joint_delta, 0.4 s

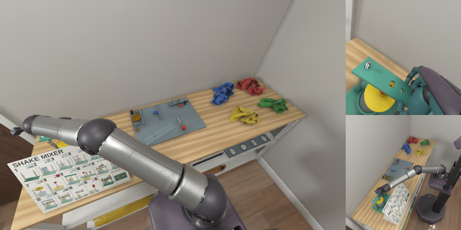R joints -46 67 3 40 -38 54 69, 622 498 196, 0 2 -100, 100 -7 0, 27, tips 16 19 107, 17 76 108, 6 45 62, -10 43 56, -22 42 51. Torso joints 810. Base. Camera 16 128 833, 61 -25 -75, -37 -93 0

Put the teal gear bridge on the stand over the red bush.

R493529484510492467528485t501517494i502482494m500500500r500500500l500500500
